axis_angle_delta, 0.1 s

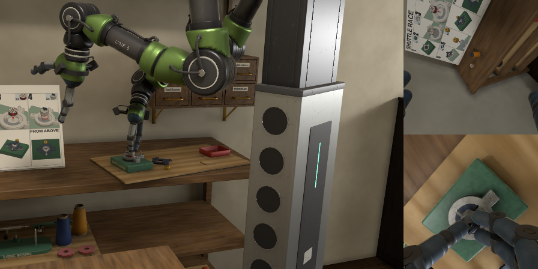R 531 -83 80, 4 12 -99, 53 -85 -8, 5, tips 0 -12 145, 12 10 147, -12 11 147. L 451 300 310, 77 0 -64, -64 0 -77, 126, tips 0 75 145, 12 -74 147, -12 -74 147. Base. Camera -605 1052 512, 58 -78 -23, -80 -60 5

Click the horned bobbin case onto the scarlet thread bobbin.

right position: -0.1 -0.1 -0.2; rotation: -0.95 0.30 0.00 2.4; gripper: 0.0; thumb: 0.0 0.9 -0.4; index: 0.0 -0.9 -0.4; middle: 0.0 -0.9 -0.3
left position: 0.0 0.0 0.0; rotation: -0.02 1.00 -0.03 0.1; index: 0.0 0.0 0.0; middle: 0.0 0.0 0.0
base: 0.0 0.0 0.0
